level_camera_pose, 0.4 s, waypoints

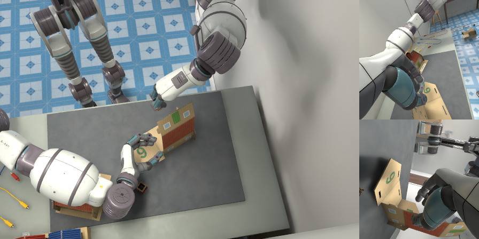R -49 1166 342, 75 45 48, -56 4 83, 32, tips 22 32 153, 30 84 154, 6 84 155. L -4 975 455, -10 99 11, 83 2 56, 30, tips 21 -32 153, 30 -83 154, 6 -83 154. Base. Camera 2147, 3 93 36, 100 -3 0
R488791336575545548444504583032t500500500i500500500m500500500 L499744364490599511583502556030t500500500i500500500m500500500 B500500500

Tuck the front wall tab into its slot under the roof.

R496795339575546548444503583024t500504500i500496500m500494499 Li500501500
